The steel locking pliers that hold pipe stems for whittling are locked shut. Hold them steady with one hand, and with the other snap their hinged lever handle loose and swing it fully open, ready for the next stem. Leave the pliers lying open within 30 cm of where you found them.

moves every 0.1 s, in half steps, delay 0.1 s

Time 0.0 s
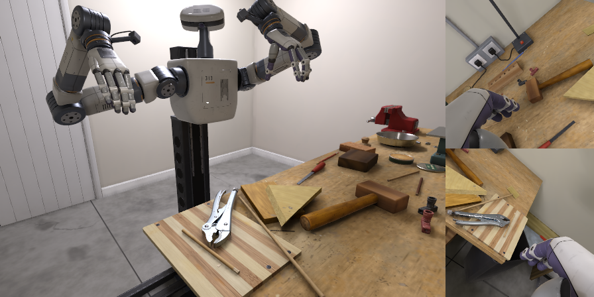C518 R439520406500600500562500422096t515488623i521606624m504606625r487607622l472604602e373526459 L547505441500600500438500578096t515512623i521394624m504394625r487393622l472396602e589477518

hold
B500495500
B500483500
B500467500
B500454500
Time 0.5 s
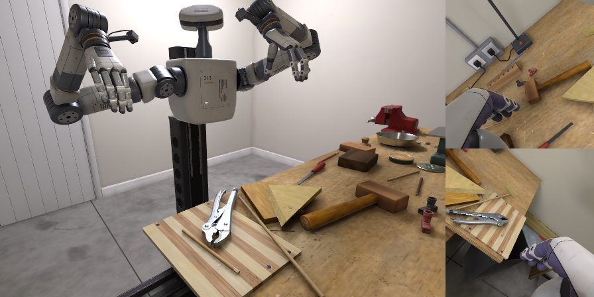C518 R434519403500600500562500422096t515488623i521606624m504606625r487607622l472604602e367526454 L542505438500600500438500578096t515512623i521394624m504394625r487393622l472396602e583477514

B500449500
B500449500
B500457500
B500470500
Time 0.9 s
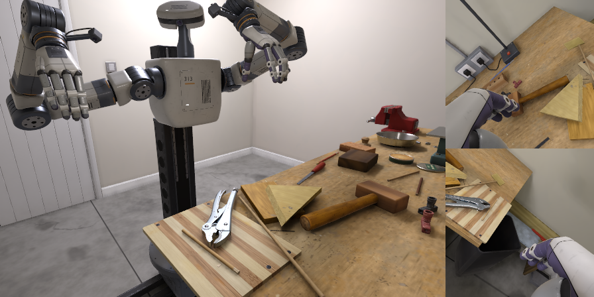C518 R416520388500600500562500422096t515488623i521606624m504606625r487607622l472604602e350526441 L524505423500600500438500579096t515512623i521394624m504394625r487393622l472396602e567477500

B500486500
hold
hold
hold
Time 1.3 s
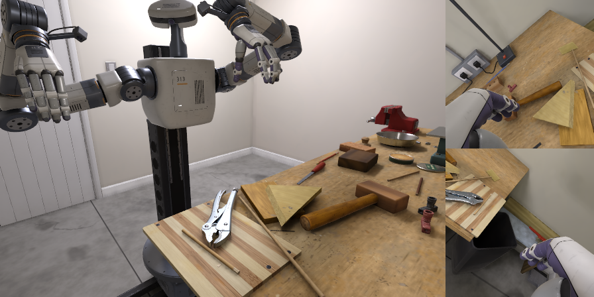C518 R414519386500600500562500422096t515488623i521606624m504606625r487607622l472604602e348526439 L522505422500600500438500578096t515512623i521394624m504394625r487393622l472396602e564477498

hold
hold
hold
hold
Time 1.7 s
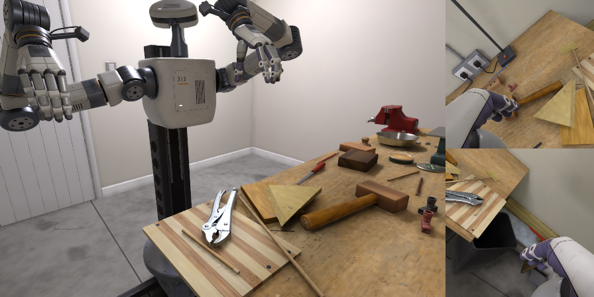C518 R414520386500600500562500422096t515488623i521606624m504606625r487607622l472604602e348526439 L521505421500600500438500579096t515512623i521394624m504394625r487393622l472396602e564477498

hold
hold
hold
hold
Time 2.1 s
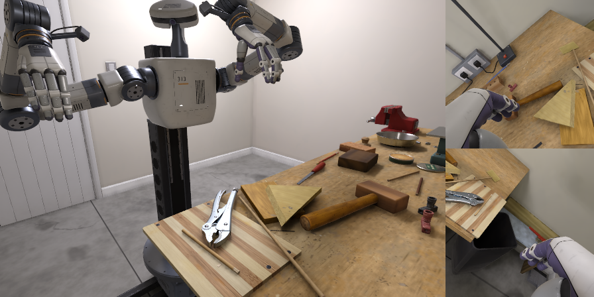C518 R414520386500600500562500422096t515488623i521606624m504606625r487607622l472604602e348526439 L521505421500600500438500578096t515512623i521394624m504394625r487393622l472396602e564477498

Li499500500m500513500r500505501
Li496500500m500539491r500528499l501515506
Li495500500m501556468r501560478l505546502
Li496500500m502545454r502558452l507563477
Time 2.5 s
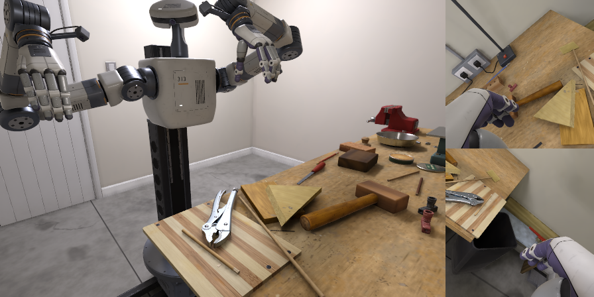C518 R414520386500600500562500422096t515488623i521606624m504606625r487607622l472604602e348526439 L522505421500600500438500578082t515512623i518394624m504435614r486428619l473416609e564477498

Lm502522461r504532448l506546454
Lm501505480r502507468l503517460
Lr500500489l501501482
Lm500500498l500498495
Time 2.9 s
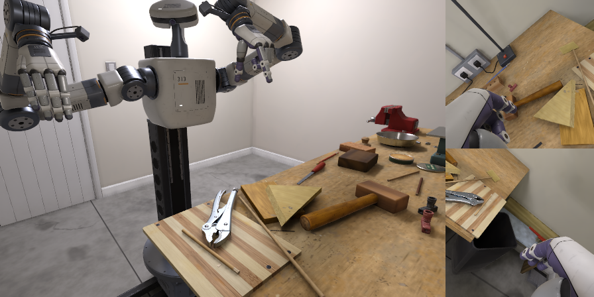C518 R414520386500600500562500422096t515488623i521606624m504606625r487607622l472604602e348526439 L522505421500600500438500578072t515512623i516395624m506456575r490460567l478462564e564477498

Lr500500499l500499497
Ri498500500m500487500r500495501 Ll500499497
Ri496500500m500461491r500472499l501485506
Ri495500500m501444468r501440477l505454502 Ll501500499
Rm502455454r502442452l507437477
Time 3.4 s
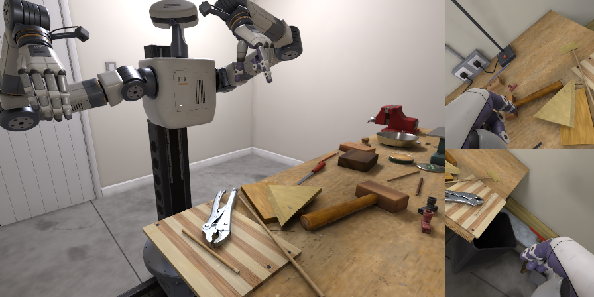C518 R414520386500600500562500422088t515488623i518605624m504577621r487586622l473594607e348526439 L521505421500600500438500578072t515512623i516395624m506456574r490460566l478461560e564477498

Ri498500500m502478461r505468448l506454454
Rm501495480r502494469l504483458
Rr500500489l501499481
Rm500500498l500502495
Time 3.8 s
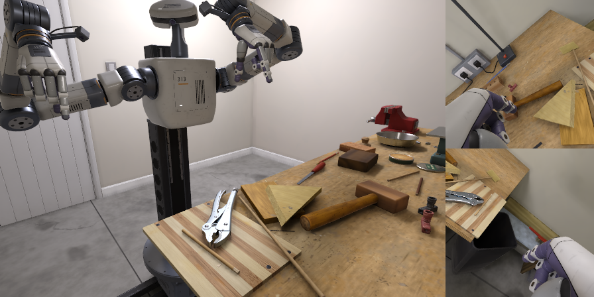C518 R414520386500600500562500422072t515488623i515605624m506544575r490540568l478538563e348526439 L521505421500600500438500578072t515512623i516395624m506456574r490460566l479461560e564477498

R500502500499498494500t500509501i500491501r500500499l501501497 L500502500t500491501i499514501
R502504500498494482500t500512501i500489501 L499506496498498500500t500488501i499517501
R506510499498492472500t500514501i500486501 L497512492498496502500t500486501i500514501
R510514497498488468500t500512500i500487500 L493520489497492504500t500488500i500513500
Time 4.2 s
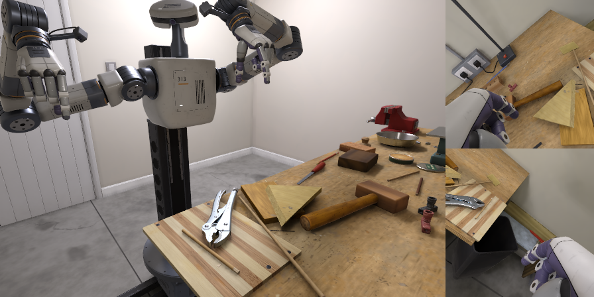C518 R414520386508600499564494423057t515498624i515595625m506544574r490540566l479539560e347531442 L521506421500600499437501578054t515502624i515410625m506456574r490460566l479461560e564477498

R516520496498486466500t500513500i500487500 L492530485495490505500t500487500i500513500
R524526495498484466500t500513500i500488500 L492538481493488505500t500487500i500511500
R530530496498482466500t500512500i500488500 L491542479493484507500t500488500i500512500
R536536495496480468500t500510500i500488500 L491546475493482509500t500490500i500512500
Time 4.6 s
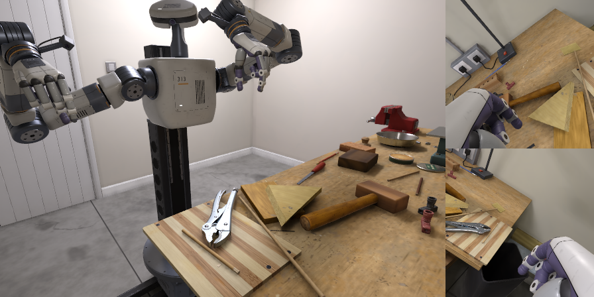C518 R419524385532595500568478430033t515513624i515579625m506544574r490540566l479539560e348541447 L520512417496600495432501573031t515487624i515424625m506456574r490460566l479461560e563482495

R541540493496480470500t500509500i500488500 L489548473491484509500t500491500i500505500
R549544492496478472500t500509500i500496500 L489550473491484507500t500491500i500505500
R557546491497476474500t500508500i500495500 L489550475491482507500t500500499
R565548490495476478500t500503499i500494499r500500499e515520492 L489550475491482509500t501492498i502514497m500500498r500500498l500500498e488524481
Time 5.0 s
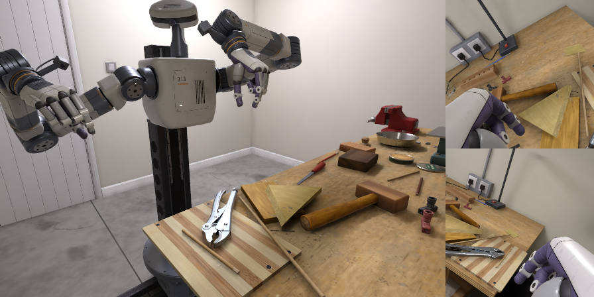C518 R429533384550586505572461442016t515525625i516568625m506544574r490540566l479539560e351549449 L517522412492599488423501564016t515475625i515433626m506457574r490460566l479461560e561488491

R573550489494476485500t500501500i500498500e516508480 L489550473491482509500t500496500i500502500m500500501r500499500l500500499
R579550488495476491500t500506499i500494499e518498465 L489548473491484509500t500498501m500500501r500500501
R585548487496476497500t500501500i500501500e520484449 L489550475491484507500t499499501m500500501r500500501l500500501
R591546486499476504500t500505499i500495499m500500499 L489550475491482507500
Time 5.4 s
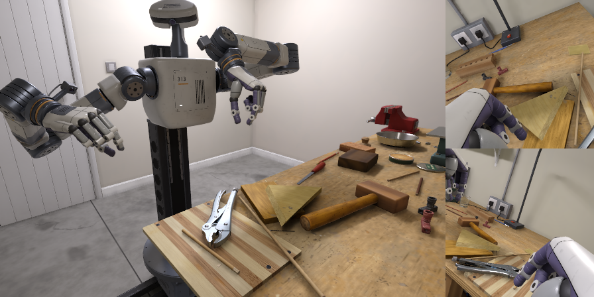C518 R443541383557582511576453455010t515528624i516564625m506544574r490540566l479539559e354550446 L515531407488598482416500555010t516472624i516438625m506457574r490460566l479461559e559492488

R589540487499478510500t500499501i500503501m500499500 L489548475491482507500
R581532488500482514500i499502501m500500501 L489544477493484507500
R571526489500486516500m500500501 L491540479493486507500
R569522489500488518500t500499500e563502438 L492540481493488507500
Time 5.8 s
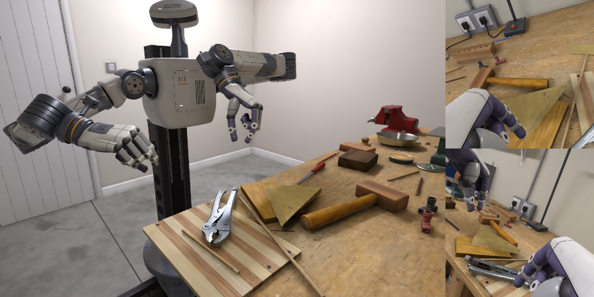C518 R463551380548585520586459469009t515530625i515564626m506543575r490540566l479539559e361539427 L512542401485595474410498543010t515471624i515436626m506456575r490460566l479461560e555500483

R571520489502488518500e585536443 L492538481493488507500
R577518488505486520500 L489540479493486507500
R579516488505486524500 L489542477493486507500
R581514488505486526500 L489542479493486507500
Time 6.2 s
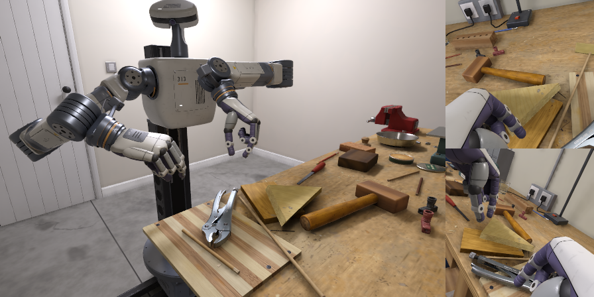C518 R477555378534590526593472478010t515529625i515564626m506543575r490540566l479539559e381545415 L510550396483593467406495534010t515471624i515436626m506456575r490460566l479461560e552506480

R577508490507488525500 L492536483493486507500
R567504491507492523500 L492530485495490505500e485514490
R548502494505496520500 L495520491496494502500
R530502496502498516500 L495510495496496502500
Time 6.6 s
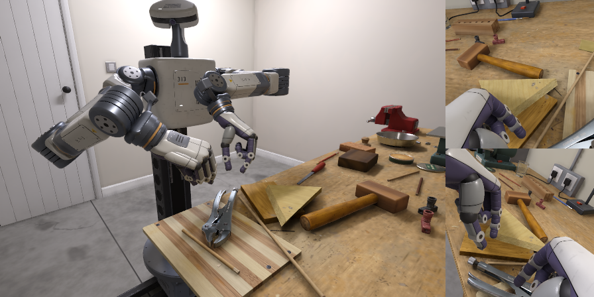C518 R491557377517593532598488484010t515529625i515564626m506543575r490540566l479539559e397545408 L509557393482591462404493527010t515471624i515436626m506456575r490460566l479461560e549510479

L498504498
R504500499500500502500
L500500500
hold
hold
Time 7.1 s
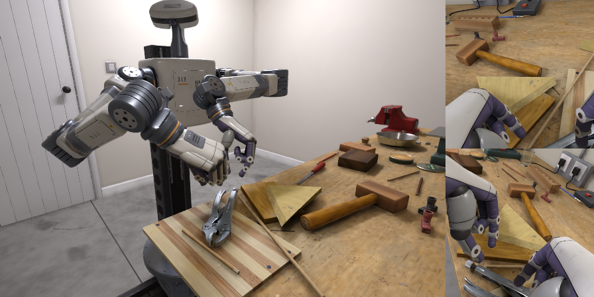C518 R494558377510594533599495485010t515529625i515564626m506543575r490540566l479539559e404543406 L508558392482590461404492525010t515471624i515436626m506456575r490460566l479461560e548511478

R503506506 L499508492
R506518513 L496518482
R507534519 L491532477
R507544521 L489542473
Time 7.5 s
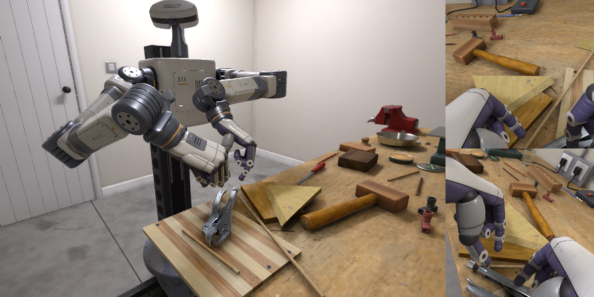C518 R495561379510594533599495485010t515529625i515564626m506543575r490540566l479539559e403545407 L507562389482590461404492526010t515471624i515436626m506456575r490460566l479461560e546513477

R506544517 L491544479e475544491
R505538511 L494538487e481542494
R503532506 L499532494
R500526502 L500524498500500498500
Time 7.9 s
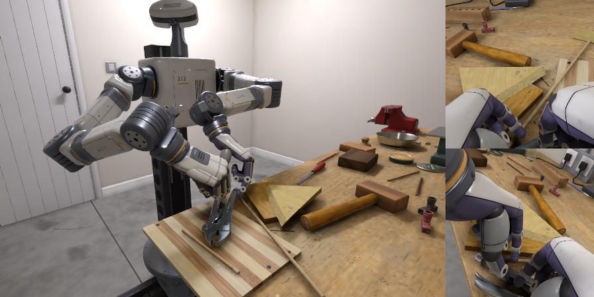C518 R496570382510594533599495485010t515529625i515564626m506543575r490540566l479539559e401549409 L506570386482590461404492526010t515471624i515436626m506456575r490460566l479461560e542520476

R500516500 L500516500
R500510500 L498510500
hold
R500502500
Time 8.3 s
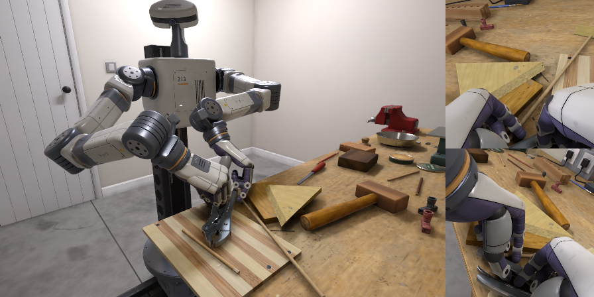C518 R496572382510594533599495485010t515529625i515564626m506543575r490540566l479539559e401549410 L506573385483590461404493525010t515471624i515436626m506456575r490460566l479461560e541521476

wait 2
Rt500503500i501496500 Lt500497500i500503500
Rt500506500i501494500 Lt500494500i500505500
Ri501493500 Li500506500
Rt500505500i500499500 Lt500495500i501506500
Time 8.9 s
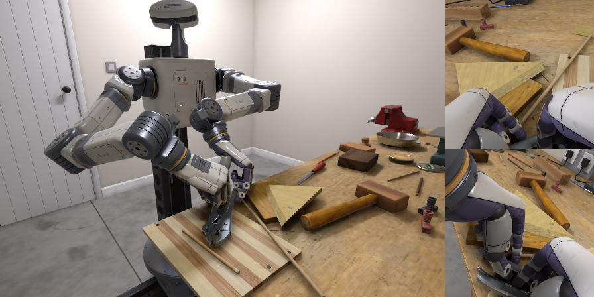C518 R496572382510594533599495485004t515533625i516561626m506543575r490540566l479539559e401550410 L506573386483590461404493526004t515467625i515439626m506457574r490460566l479461560e541521476

Rt500502499i500496499 Lt501496499i501505499
Rt500508497i501490496m500500498r500500499l500500499 Lt501490497i502511496m500500497r500500497l500500498
Rt501514495i503483494m500500497r500500497l500500497 Lt502483494i503516493
Rt501518494i503481493m500500497 Lt502482493i503516493m500500497r500500497l501500497
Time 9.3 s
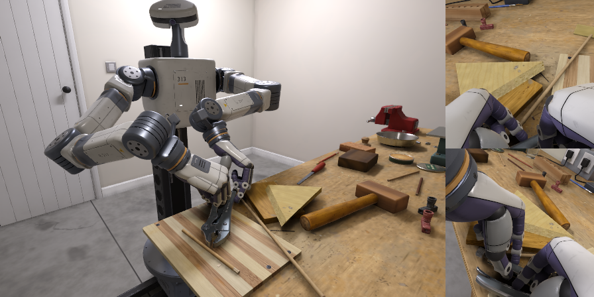C518 R496572382510594533599495485003t515533624i516559626m506544574r490540565l479539559e401550410 L506573386483590461404493525003t515467625i516441626m506456573r490460565l479461559e541521476

Rt502518494i503483494m500500497r500500497l501500497 Lt502481493i503517493m500500497r500500497
R496500501500496500500m500500497r500500497 Lm500500497r500500497l501499498
R490500501500494500500m500500497l500501498 Lt501483494m500500497r500500497l500500498
R482500502500488500500m500500497r500500497l500500498 Lm500500497r500500497l500500498
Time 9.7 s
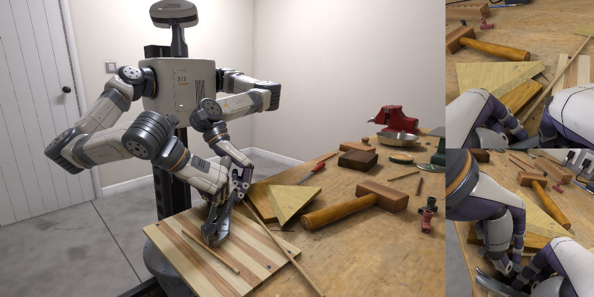C518 R495572382509594533599495487002t516534624i516558626m506544569r491540561l479540555e401549410 L506573385483590461404493525002t515466624i517441625m506456569r490460561l479460555e541521476

R476500503500484500500
R470500502500478500500m500500497r500501497l500501498 L500500502500498500500t502483494m500500497r500499497l500499498
R466498500500474500500
R466498498500472500500m500500497l500501498 L500500500500498500500m500500497l500499498
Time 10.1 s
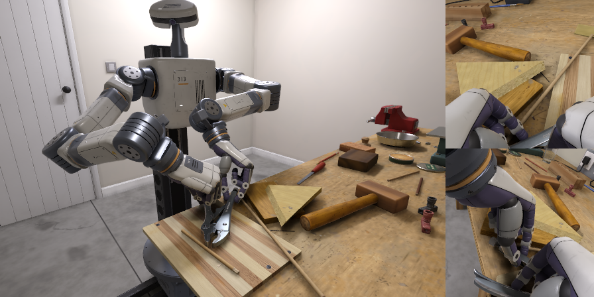C518 R489572382504594534600495502002t515534624i516558626m506544566r491541558l479541553e400548409 L506573386483590461403493524002t516466624i517441625m506456565r491459558l479459553e541522476

R467500498500474500500m500500497r499501499 L500498500500496500500
R471500498500476500500 Lm500499498r499499499l500499498
R473500497500478500500 L500500500500496500500
R479500497500480502500t504517494m500501499r500501499l500501499 L500500500
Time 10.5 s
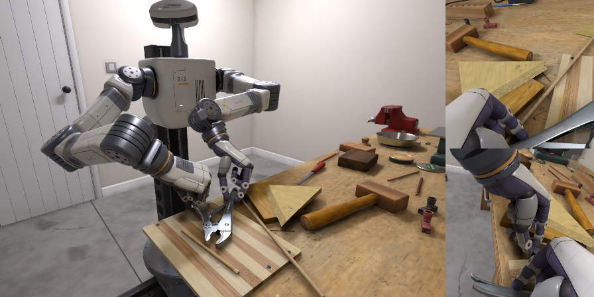C518 R483572381498594534598495519002t513534624i516558626m507544563r490541557l479541551e401547409 L506573385484590460403493522002t516466624i517441625m506455563r490458556l478458551e540522475

R486500498500486502500 Lr500498499
R492500497500490500500
R494500499500494500500
L500498502500498500500
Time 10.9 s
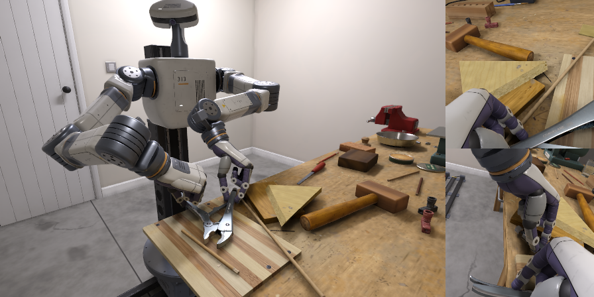C518 R480572381495594534596495528002t513535624i517558626m507545563r490542556l478542551e402546408 L506573385484590460403493521002t516466624i517441625m506455563r490457556l478458551e540522475

Rt506517494r500501500
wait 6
Rt504511497i501488496 Lt501488496i501512496
Rt501503499i500497499 Lt500497499i500503499
Rt500498500i500501500 Lt500502500i500498500
Rt500496500i500503500 Lt500503500i500496500
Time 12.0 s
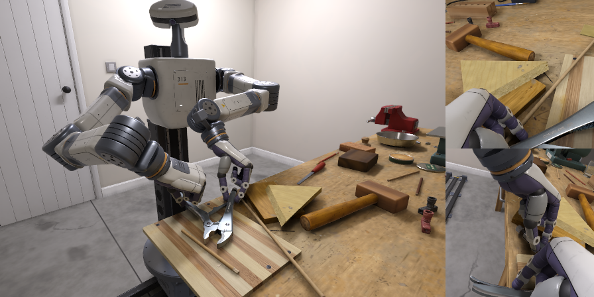C518 R480572381495594534596495528004t513534624i516560626m507545563r490543556l478542551e402546408 L506573386485590460402493521005t516467624i517440626m506455563r490457556l478458550e540522475

Rt501494500i500507500m500500501r500500501l500500501 Lt500504500i500496500
Rt501493500i499508499m500499505r500499502l500498504
Rt501496500i499505499m500499504r500498506l501497504 Lm500501502r500501502l500501501
Rm500498508r500499504l500499504 Li499499500m500501506r500502504l500501503
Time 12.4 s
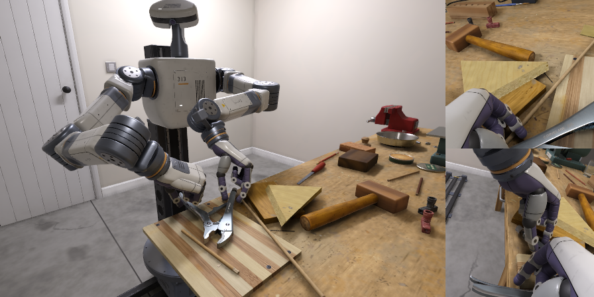C518 R480572381495594534596495528014t514527624i516568625m507544566r490542559l478540554e402546408 L506573386485590460402493521010t516471624i517436626m506455563r490457556l478458551e540522475

R500498500t501500500i500499500m500498505l500500502 L500498500r500503505l501502506
R500492500i500499500r500500502l500500502 L500492500t499500500i498499500m500500506r500501506l500501504
R500482498m500500502 L500482502m500499504
R501468496m500502503r500500502l500500502 L502468504m500499503r500499503l500500502
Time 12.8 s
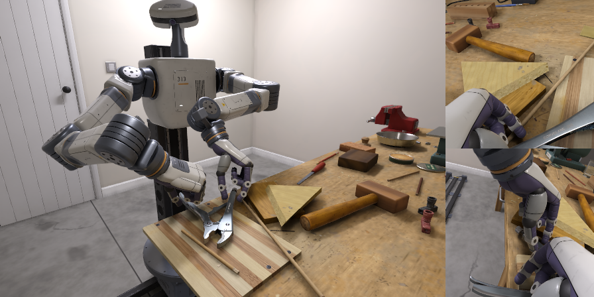C518 R480570381495594534596495528013t515527624i515567625m507542571r490541562l478539557e402546408 L506571386485590460402493521011t515471624i515435626m506456570r490459563l478460556e540521475

R503452490m500501502r500500502 L505454511m500500502r500500502
R505438475l501500502 L512440529m500500502r500500502
R506430465m500500501r500500502 L516434542l501500502e542464517
R504430467 L517432540m500500502r500501501e541462519
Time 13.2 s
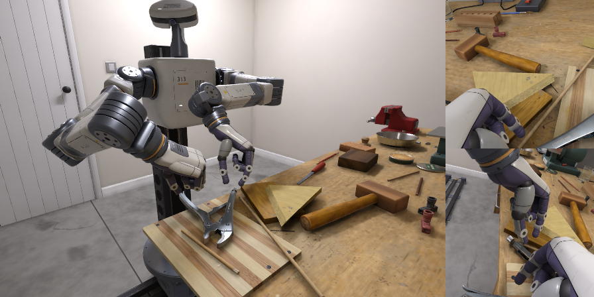C518 R481559376495594534596495527013t515527624i515567625m507543574r490541565l479539559e406540404 L508559391485590460402493521011t515471624i515435626m507456573r490459565l478460558e546515477

R503436475r500499501l500500501 L512438531e530462514
R502452482r500499501 L507454519l500501501e519470510
R500468488 L504470512
R501482492 L502484504e507478505
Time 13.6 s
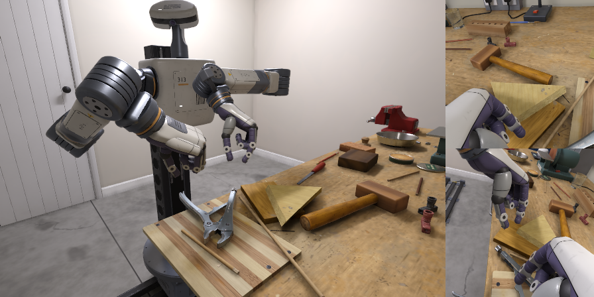C518 R481548372495594534596495528013t515527624i515567625m507543574r490540566l479539560e411534402 L510549396485590460402493521011t515471624i515435626m507456574r490460566l479461560e550509479

Le502486502
hold
L500500500
hold
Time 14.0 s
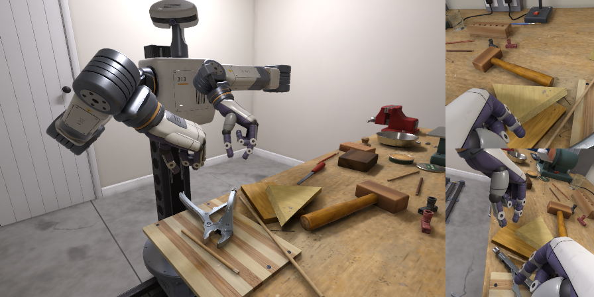C518 R481547372495594534596495528013t515527624i515567625m507543574r490540566l479539560e411534401 L510549396485590460402493521011t515471624i515435626m507456574r490460566l479461560e551507480

hold
hold
hold
hold
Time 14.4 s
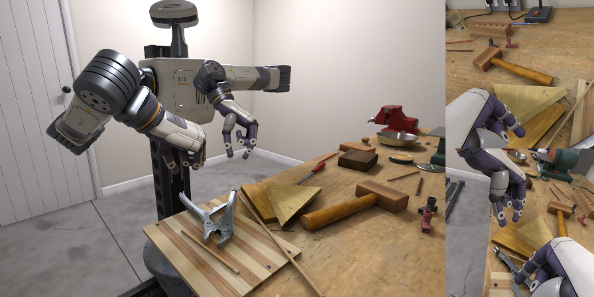C518 R481547372495594534596495528013t515527624i515567625m507543574r490540566l479539560e411534401 L510549396485590460402493521011t515471624i515435626m507456574r490460566l479461560e551507480

hold
hold
hold
hold
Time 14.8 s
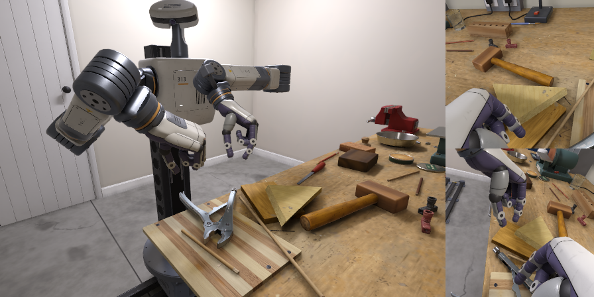C518 R481547372495594534596495528013t515527624i515567625m507543574r490540566l479539560e411534401 L510549396485590460402493521011t515471624i515435626m507456574r490460566l479461560e551507480

done
